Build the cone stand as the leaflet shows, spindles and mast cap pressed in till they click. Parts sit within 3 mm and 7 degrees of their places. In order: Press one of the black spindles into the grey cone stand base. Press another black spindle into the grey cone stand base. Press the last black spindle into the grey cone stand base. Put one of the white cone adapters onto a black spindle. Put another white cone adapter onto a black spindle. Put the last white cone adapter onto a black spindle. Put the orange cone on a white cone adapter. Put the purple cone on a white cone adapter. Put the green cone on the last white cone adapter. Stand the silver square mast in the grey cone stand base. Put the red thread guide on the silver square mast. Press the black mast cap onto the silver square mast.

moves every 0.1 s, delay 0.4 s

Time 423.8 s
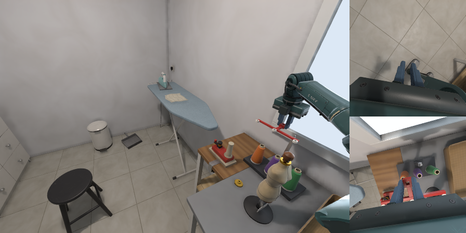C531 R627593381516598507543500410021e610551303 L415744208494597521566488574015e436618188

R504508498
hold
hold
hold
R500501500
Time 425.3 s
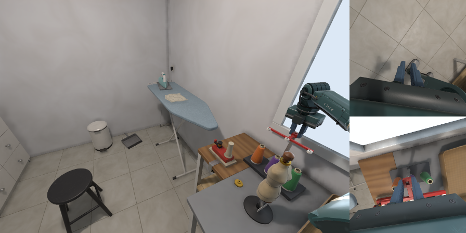C531 R638601375514599505542499409021e614552299 L415744208494597521566488574015e436618188

R500505500
R500505500
R500505500
R499506500
R499506500
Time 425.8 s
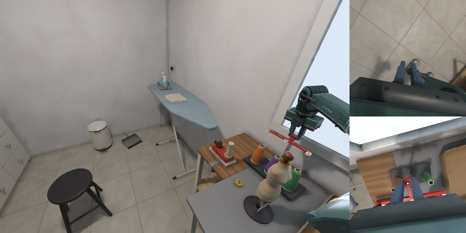C531 R638604375514599505542499409021e614553298 L415744208494597521566488574015e436618188

R500505500
R501500500
hold
hold
hold
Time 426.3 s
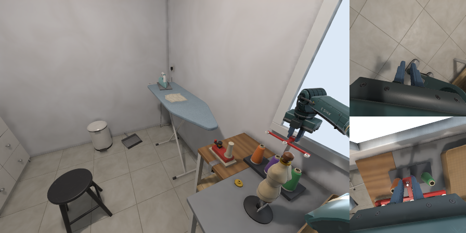C531 R638606375514599506542499409021e614554299 L415744208494597522566488574015e437618189

hold
hold
R500500500500500500519
hold
hold
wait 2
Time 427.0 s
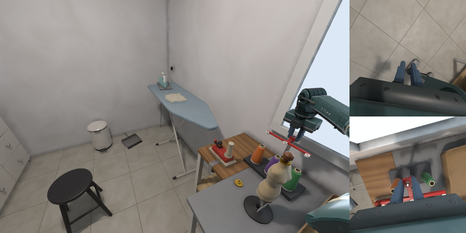C531 R638606375514599505542499409021e614553299 L415744208494597521566488574015e436618188

hold
R500496499
R499488499
R495482498500497500500
R489480496500489500500
R484482495500480500500
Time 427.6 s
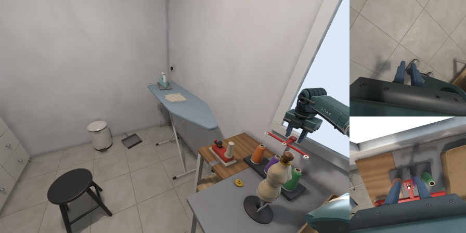C531 R638606375514599505542499409040e614553298 L415744208494597521566488574015e436618188

R482487494500472499500
R481492494500468499500
R482495494500467500500
R482495494500466501500
R482494494499467500500
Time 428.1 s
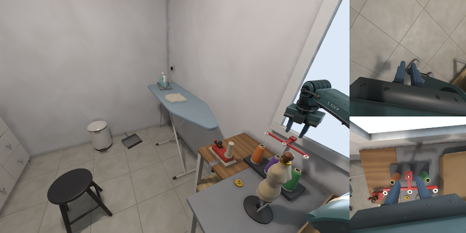C531 R633597373513599508560499420040e617551295 L415744208494597521566488574015e436618188

R483494494500469500503
R483495495500472500500
R486496495500477500500
R488497496499483500500
R493498497500490500500
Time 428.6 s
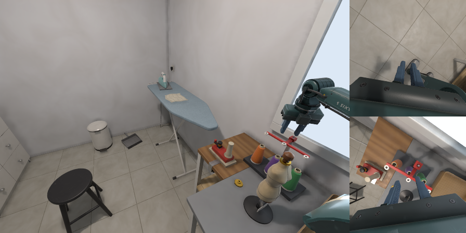C531 R623594370506599514595499468040e622548287 L415744208494597521566488574015e436618188

R497499499500496501500
hold
hold
hold
B498500499
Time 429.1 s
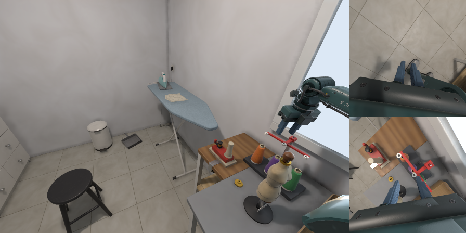C531 R617592368501599516600499500043e623547284 L415744208494597521566488574015e436618188

B490499496
R500499499 B477498492
B464496488
B453495484
B444495480
B439495478
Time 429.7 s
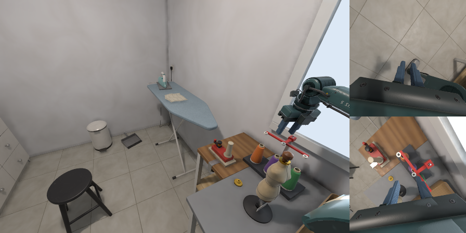C531 R617592367501599515600499500043e624547284 L415744207494598521566488574015e437618188

B435495477
B436494478
B438494478
B442495479
B450496482
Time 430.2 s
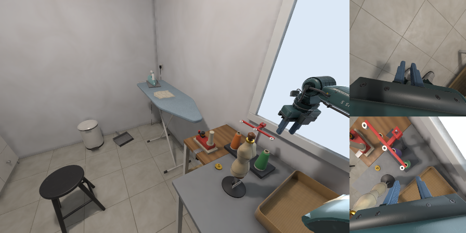C531 R617592367501599515600499500043e624547284 L415744207494598521566488574015e436618188

B459497486
B472497490
B484498494
B493499497
B490497496
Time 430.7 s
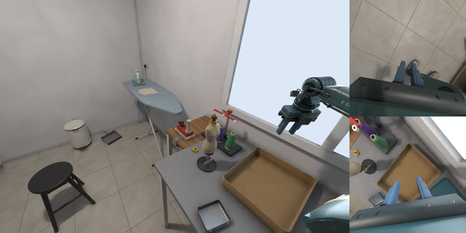C531 R617592368500599516600500500043e623547285 L415744208494597522566488574015e436618189

B479494492
B465490487
B454488483
B445486480
B440485478
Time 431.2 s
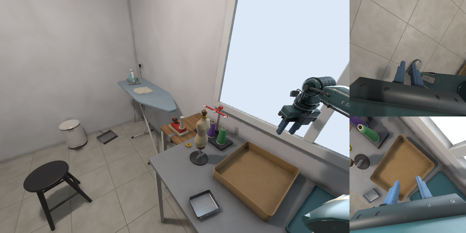C531 R617592367501599515600499500043e624547284 L415744207494598521566488574015e437618188

B436483477
B437483477
B439484478
B445486479
B452488482
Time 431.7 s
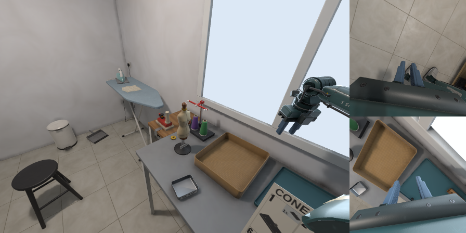C531 R617592367501599515600499500043e624547284 L415744207494598521566488574015e437618188

B461490486
B473493490
B485496494
hold
hold
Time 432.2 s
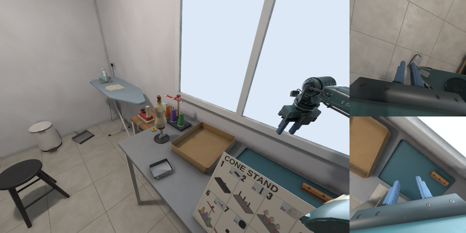C531 R617592368500599516600500500043e623547285 L415744208494597522566488574015e436618188

hold
hold
hold
hold
hold
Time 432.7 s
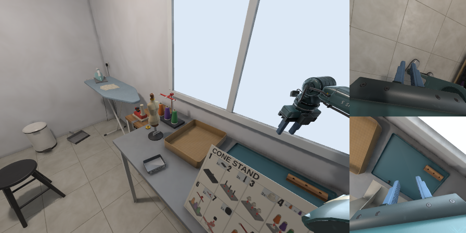C531 R617592368500599516600500500043e624547284 L415744208494597522566488574015e436618188

R496506499500495500500
R491513497500489500500
R485521495500481500500
R481525494500474500500
R480527493500470500500
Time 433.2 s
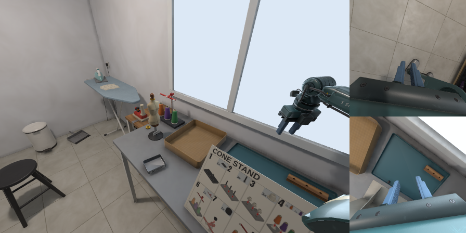C531 R617592368500599516600500501043e623547284 L415744208494597521566488574015e436618188

R480527493500468500500
R481526493500468500500
R482525494500468500500
R483524494500468500500
R483523493500468500500
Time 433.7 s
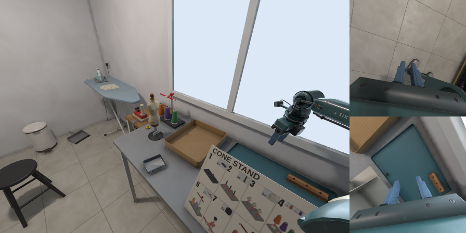C531 R609604365494599514591499542043e624547282 L415744208494597521566488574015e436618188

R483523493500468500500
R483523493500467500500
R484523494500467500500
R484523493500468500500
R484523493500468500500
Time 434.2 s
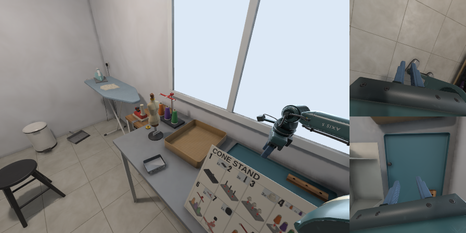C531 R599617361487599509552500585043e624549284 L415744208494597521566488574015e436618188

R484524493499468500500
R483525493499468500500
R482526493500468500500
R482527492500468500500
R482528492500469500500
